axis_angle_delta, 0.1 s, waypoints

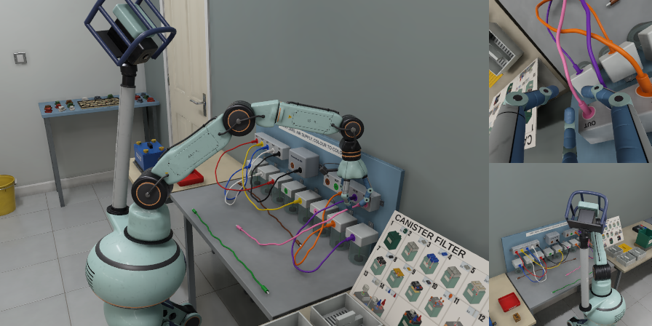R 521 -360 245, 4 -15 -99, 93 37 -2, 39, tips 0 -29 146, 24 14 146, -23 11 146. Base. Camera -396 -1257 871, 46 81 -37, 87 -49 0

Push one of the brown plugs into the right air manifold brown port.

position: -1.2 0.6 1.7; rotation: 0.62 0.57 0.54 0.7; gripper: 4.1; thumb: 0.0 0.1 0.0; index: 0.1 0.0 0.0; middle: -0.2 0.3 0.1
base: 0.0 0.0 0.0
